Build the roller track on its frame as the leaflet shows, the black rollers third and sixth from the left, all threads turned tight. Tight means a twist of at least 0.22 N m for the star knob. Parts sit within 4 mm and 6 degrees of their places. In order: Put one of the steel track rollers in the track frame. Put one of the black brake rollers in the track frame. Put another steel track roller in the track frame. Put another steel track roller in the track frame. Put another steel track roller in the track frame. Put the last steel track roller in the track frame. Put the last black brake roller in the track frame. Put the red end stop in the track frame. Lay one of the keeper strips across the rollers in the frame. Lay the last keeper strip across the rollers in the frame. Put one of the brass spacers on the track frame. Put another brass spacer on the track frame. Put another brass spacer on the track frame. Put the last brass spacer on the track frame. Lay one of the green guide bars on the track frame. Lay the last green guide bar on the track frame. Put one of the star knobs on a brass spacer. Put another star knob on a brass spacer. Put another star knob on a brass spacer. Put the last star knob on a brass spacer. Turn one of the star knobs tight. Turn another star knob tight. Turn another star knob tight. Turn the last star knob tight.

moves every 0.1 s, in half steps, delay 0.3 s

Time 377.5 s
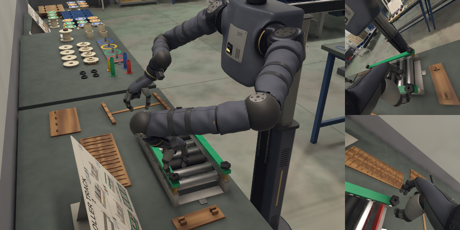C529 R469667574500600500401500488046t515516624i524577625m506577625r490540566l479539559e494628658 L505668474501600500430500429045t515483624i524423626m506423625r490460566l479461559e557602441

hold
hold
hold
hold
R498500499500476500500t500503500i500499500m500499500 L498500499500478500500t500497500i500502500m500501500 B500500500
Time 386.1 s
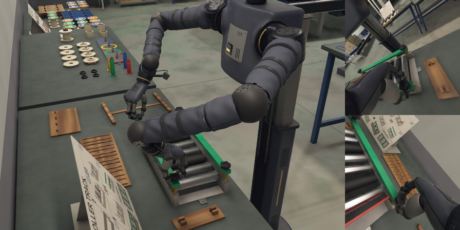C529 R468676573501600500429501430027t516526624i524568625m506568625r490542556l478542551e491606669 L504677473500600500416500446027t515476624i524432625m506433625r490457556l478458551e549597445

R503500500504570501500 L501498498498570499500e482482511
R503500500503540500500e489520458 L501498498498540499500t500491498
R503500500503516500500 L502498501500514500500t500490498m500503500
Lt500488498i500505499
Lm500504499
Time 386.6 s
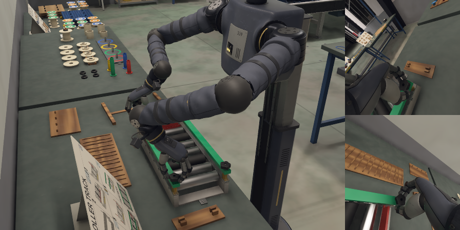C529 R468676573500600499400500508027t517525624i524567625m506568625r490543556l478542551e487621652 L504677473500600500405500532028t516476624i523433625m506433625r490457556l478458551e541594450

Rt501511498i499493499m500493498 Lt500490498
R502498501500498500500t500505499i500497499m500497499 L503500500500498500500t500496499i499502499m500501499
R502498501500496500500t500499500i500501500m500501500 L503498500500496500500t500501500i499499500m500499500
R502498501502488501500t500498500i500502500m500502500 L502498501500488500500t500502500i500497500m500498500
R502498501502476501500t500497500i500503500m500503500 L502498501500476500500t500503500i500496500m500496500
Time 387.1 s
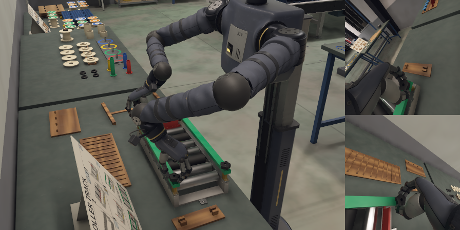C529 R468676573500600500401500515027t516525624i524567626m506568625r490543556l478542551e486621650 L504677473500600500407500538027t516476624i524433625m506433625r490457556l478458551e540593451

R500500500500456500500t500496500i500504500m500504500 L502498501500458500500t500503500i500496500m500495500
R500500500500438500500t499496500i500505500m500504500r500498503l500499503 L500500500499438502500t500503500i500497500
R500500500500418500500i500503500r500497504e517452565 L500500500499416502500
R500498500498402499500r500498506l501498506 L503500500500400500500t500500499i500498500m500498500r500501502l500501501
R502498501498400499500m501501500l500499503 L501500498502396501500t500499500r500502506l500501503e545510470
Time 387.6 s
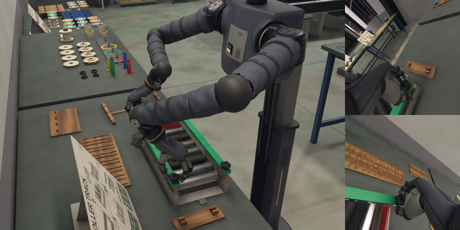C529 R468676573500600500400500495034t516522624i524571626m506571625r490543556l478542551e487619655 L504676473501600500402501519035t516480624i524429625m506429625r490457556l478458551e541594450

R502498501498404499500 L501500498502400501500t499499500r500501504l500501504
R500498500498416499500r500500502l500500502e494438516 L500500500502412501500r500501503l500501503
R497498500497430500500r500500502 L500500500500428500500t499500500r500502504l501502504
R497498500497440500500r500500502e482448490 L498500499500440500500
R498498499498444499500r500500502l500500502e476444476 L500500500502442501500l501501504e543494479
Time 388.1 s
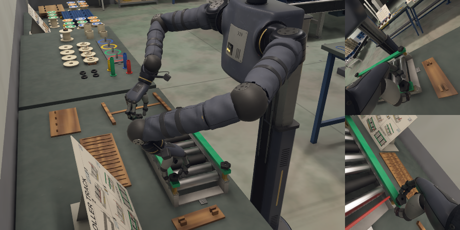C529 R468677573500600501444501417040t516519624i524574626m506574626r490540563l478540556e490602669 L504676473501600500428500430039t516480624i523426625m506426625r490459560l478459554e554598442

R497498500500448500500r500500502 L502500501500444503500r500500502l500500502
R497498500500450500500l501500501 L503498500499446502500
R500500500500448500500 L503500500500448500500r500499501l500500501
R500500500500446500500e489514479 L500500500502448501500r500499501
R500500500500434500500 L499500502502434501500
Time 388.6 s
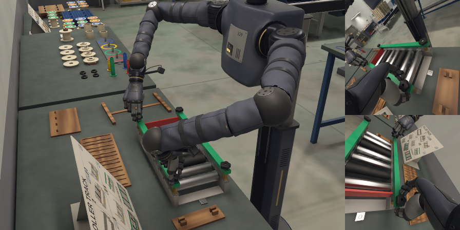C529 R468676573500600500490500400040t516519624i524574626m507575626r490540565l478540559e486592666 L504676473500600499473500404039t515480624i523426625m506426625r490461565l479461559e564597438

R501498498500416500500 L500500500499412502500e571484483
R503500500498414499500 L501500498499410502500
R501498498498426499500 L501498498502424501500e545476491
R500500500500438500500 L500500500500436500500
R499500502502444501500 L499500502499440502500
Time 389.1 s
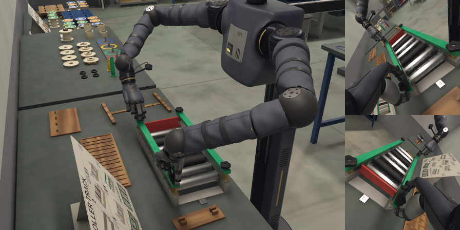C529 R468676573500600500555500416040t516519624i524574626m507575626r490540566l479540559e481598656 L504677473501600499542499409039t515480624i523426625m506426625r490460566l478461560e582594433

R499502502503446500500e481496449 L502500501500444500500
R500500500501450498500 L503498503500448500500
R500498497500452500500 L502500501500450500500e518512500
R501500498502452501500 L500500500500450500500
R500500500502450501500 L501500498500444500500
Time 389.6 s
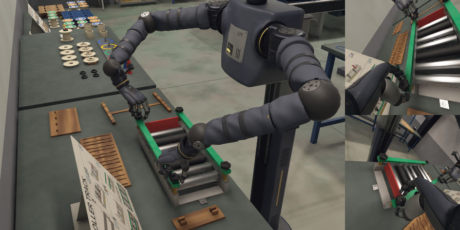C529 R468676573500600500589500455040t516519624i524574626m507575626r490540566l479540559e477599645 L504677473501600500582499443039t515480624i523426625m506426625r490460566l478461560e587590432

R500500500500442500500 L498498499499436502500
R500500500500434500500e491496447 L497500500499430502500
R500502500502426501500 L497500500499422502500
R500500500502414501500e492488440 L498500499499408502500
R500500500501402498500 L499500502500394500500e424536514
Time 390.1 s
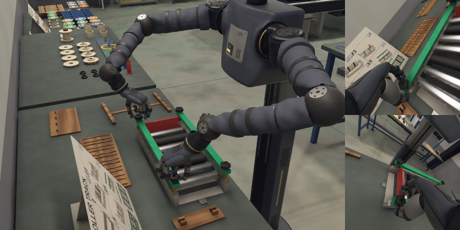C529 R468676573500600500600500502040t516519624i524574626m507575626r490540566l479540559e474599634 L505677473501600500600499491039t515480624i523426625m506426625r490460566l478461560e591595432

R498498499500396500500 L499500502500390500500
R500500500500402500500 L499498502498398499500
R502500501502422501500e498482475 L502500501497418497500
R502500501502446501500 L502500501497444497500
R500500500500474500500 L502500501498474499500
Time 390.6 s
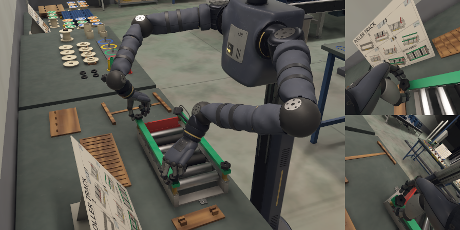C529 R468676573500600500565500576040t516519624i524574626m507575626r490540566l479540559e473596620 L504676473499600501570500571039t515480624i523426625m506426625r490460566l478461560e576604435

hold
hold
hold
R503500500500502500500t499505500i500494500m500494500 L498502499t500495500i500504500m501505500
R503500500500504500500 L496502499501502498500
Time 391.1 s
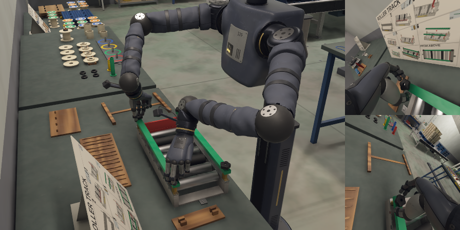C529 R468676573500600500527500596040t516519624i524574626m507575626r490540566l479540559e473594616 L504676473500600500533500594039t515480624i523426625m506426625r490460566l478461560e566610440

R501500498500508500500t500505500i500494500m500494500 L497502500501506498500i500504500m500505500
R500500500500516500500t500499500i500494500m500494500 L500500500500514500500t500501500i500504500m500505500
R500500500500534500500t500499500i500496500m500494500 L501500498500534500500i500504500m500505500e525480487
R500500500500554500500t500502499i500498499m500499499 L500500500500556500500i500504500m500499500
R500500500500578500500t501508499i499497499m500497499r500500499 L500500500500580500500t500498500i500501500m500501500
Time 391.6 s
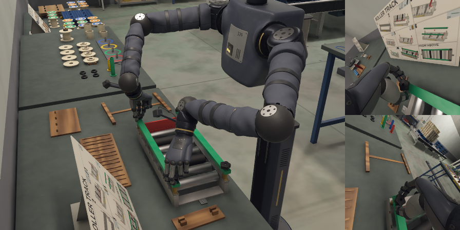C529 R468676573500600500532500595031t515523625i524568626m507568626r490540566l479540559e473594616 L504677473501600500537500593031t515477624i523430625m506431625r490460566l478461560e566610439

R500500500500596500500t501513498i499494498m499495497r500500497l500500497e501516533 L502502501502602501500t501492499i500502499m500503499r500500499l500499499
R500498500500602500500t501510499i499495499 L502500501502610501500t501488498i499505499m500507498r500500497l501500497
R500498500499600502500t501510498i499494499r500500497 L503498500502608501500t500487497e568454486
R500500500499584502500i499494498r500500497l501500498 L503498500502590501500t499487497i499507498m500507497r500500497l501499497
R502500501498566499500t502512497i499493498m500494498l501501498e506500548 L502498501502570501500m500508497r500500497l501499497
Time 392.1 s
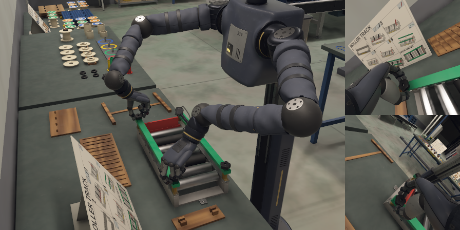C529 R468676573500600501584500554028t514524624i524566625m506567626r490540564l479540558e473597621 L504677473501600500588499548029t516477624i524432625m506433626r490460566l478461559e580603434

R502500501498558499500r500500497l501501498 L502498501503562500500r500500497e503470497
R500498500500554500500r500500497l500500498 L503498500503560500500r500500497l500500498
R502498501499550502500l500500498 L501498498500554500500t500490498i500506499r500500497l500500498
R502498501499546502500i498493498r500501497l500500498 L501498498500550500500t500489498i499507499l500500498
R502498501500544500500 L501498498500548500500r500499498l500499498
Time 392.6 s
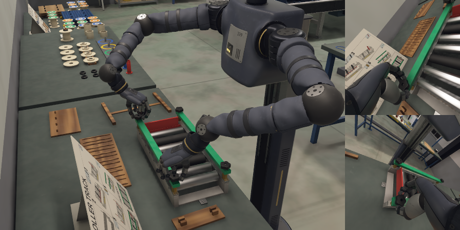C529 R468677573500600501599500487027t514524624i525566625m506566625r490540560l479541554e475599635 L504677473501600500597499475028t515475624i524432625m507433625r490460561l479460555e589593432

R502498501500544500500 L501498498501548498500e487510502
R502500501499550502500r499501499l500501499 L503498500501554498500t499489497r499499498l500499499
R502500501499560502500e517492550 L503498500501564498500
R502498501500568500500 L502498501501572498500
R500498503500572500500t503512497r500501499 L502498501501580498500t498489497r500498499l500499499
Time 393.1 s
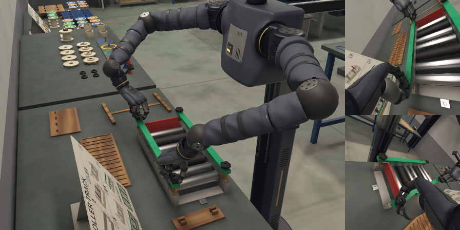C529 R468676573500600501584500446027t514524624i524566625m506567625r490541557l479540552e477599646 L504677473501600499575499434028t516475624i524432626m507433625r491459558l479459552e586590432

R500500503499578502500e525478554 L503498500501586498500
R500500503500582503500e517460539 L503498500501588498500
R500500503500572500500 L502498501500576500500
R502500501500556500500 L500498500500562500500t500491498i500506498
R503500503502550501500 L500498500500554500500t500492499i500504499m499506498e453500517
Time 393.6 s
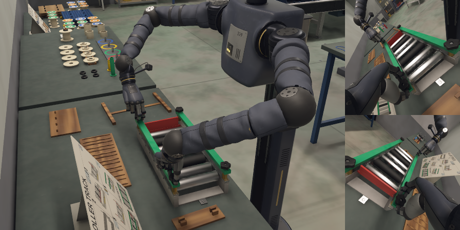C529 R468677573500600501531501405027t514525624i524566625m506567625r490542556l478541551e483596660 L504677473500600500513500401028t515475624i523432626m507432626r490457556l478458551e575595434

R503500503500548500500e511502515 L501498498498552499500
R504500501500550500500e520540526 L501498498498554499500
R504500501502558501500e527566529 L502498501500562500500t500491498i499505499m500507498
R504500501502562501500e529572525 L502498501500566500500t500490497i499506498m500508497
R503500503502570501500e526576512 L502498501498574499500t499492498i499505499m500507498
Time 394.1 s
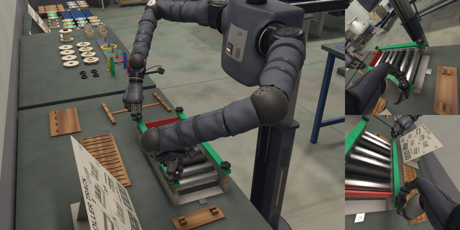C529 R468677573501600500475500403027t513525624i524566625m506567625r490542556l478541551e486593666 L504677473500600500453500412028t515475624i524432626m506432626r490457556l478458551e558597440

R503500503502586501500 L500498500498590499500t499491498
R503500503502602501500 L500498500500606500500t499489498i500505499e446490535
R502500501502608501500 L502498501500612500500t500488497i499506498m500508497
R503500500503602503500 L502498501500606500500e467482522
R503498500503582503500 L502498501500584500500
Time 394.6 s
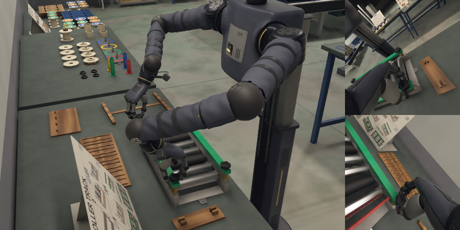C529 R468677573501600500422501437027t514525624i524567625m506568625r490542556l478541551e491608669 L504677473500600500408500461028t515476624i524433626m506433626r490457556l478458551e548597446

R503498500502558501500 L500498500498558499500
R504498501503530500500 L502498501498528499500t499491498i500505499m500506498
L502498501500508500500t499492498i500504499
hold
R503498500502500501500
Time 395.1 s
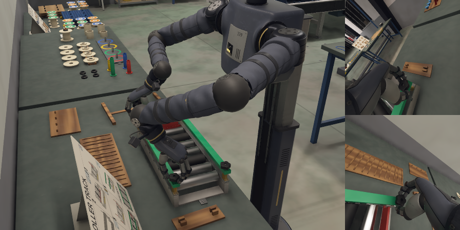C529 R468677573500600499400500506027t514525624i524567625m506567625r490542556l478541551e488622653 L504677473501600500407501537028t515476624i523433625m506433626r490457556l478458551e540593451

hold
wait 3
L502496501
hold
L503496500
hold
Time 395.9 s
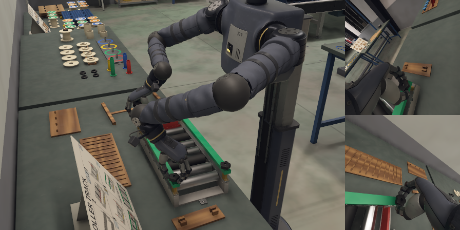C529 R468677573500600500400500508027t515525624i524567625m506567625r490542556l478541551e488623652 L504677473501600500407501538028t515476624i524433625m506433626r490457556l478458551e540593451

hold
R503498500500498500500t501507499i499494499m500496499 L503494503500498500500t500494499i500502500m500504499
R503498500500494500500t500502500i500499500m500499500 L503492503500496500500t500499500i500501500m500501500
R504498501500484500500t500499500i500501500m500501500 L504494501500486500500t500501500i500499500m500499500
R504500501500474500500t500498500i500503500m500502500 L503496500499474502500t500502500i500498500m500497500
R503500500501454498500t500496500i500503500m500503500 L502498501500454500500t500503500i500496500m500496500e507504495
R500500500501434498500t500495500i500503500m500504500 L503500500500432500500t500503500i500496500m500496500
R499500502498414499500t500498500 L501502498500412500500i500496500m500496500r500500501l500500501
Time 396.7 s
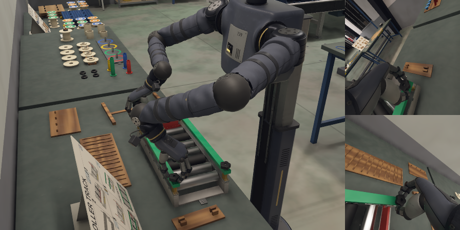C529 R468676573500600500400500502029t515524624i524568626m506568626r490542556l478541551e488622653 L504676473501600500406501533030t514478624i524433625m506433626r490457556l478458551e541593450

R502500501498404499500t500499500i500503500m500503500r500499502l500499502e518442564 L501502498500398500500t501500500m500496499r500502504l500502504e535512475
R502498501498406499500r500497503l501497503 L500500500500400500500i500498500r500501503l500501503
R499498502498412499500r500498506l500498505e500442527 L500498500502408501500r500502506l500501504
R499498502497422500500l500499503 L501500498502418501500r500501505
R497498500497436500500i499500500m501500500r500500503l500500502e486450498 L501500498499430502500r500500504l501502504
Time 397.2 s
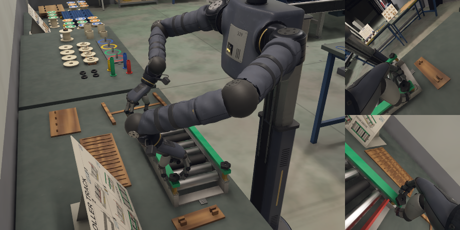C529 R468677573500600501420501441038t515520624i524573626m506573626r490542556l478541551e491611667 L504676473501600500406501466039t514481624i524427625m506427626r490458557l478458552e546596447

R497500500498444499500r500500502l501500502e478446483 L500500500500438500500r500500502e544496477
R497498500500446500500r500500502e473446473 L500498500502442501500r500500502l501501503
R496498502500446500500r500500502 L500500500500442503500
R499500502500444500500r500500502l500500502 L502500501500440500500r500500502
R502500501500442500500r500500502 L502500501500440500500
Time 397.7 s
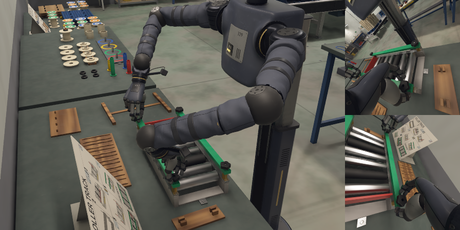C529 R468677573500600500475501403039t515520624i524574626m506574626r490540562l479539556e488597668 L504676473501600500454500411040t515480624i524426625m506425625r490459564l479461558e559597440

R501500498500436500500 L503500500499434502500e558488482
R500500500500420500500l500500501 L501500498499416502500
R501498498500410497500 L498500499502404501500e570478484
R501498498500422497500 L501500498502416501500
R501500498500438500500 L501498498499434502500
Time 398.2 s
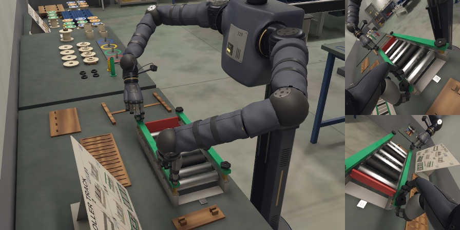C529 R468677573499600501529501404039t515520624i523574626m507574626r490540566l479539559e484596662 L504676473501600499510499401040t515480624i524426625m506425625r490460566l479461559e573596435

R500502500500446500500e481502454 L502500501500444500500e524478497
R499500502500448500500 L500500503500446500500
R499500502502452501500 L500500503500448500500e520494499
R500500500502454501500 L500500503500450500500
R500500500500454500500 L501500498500450500500
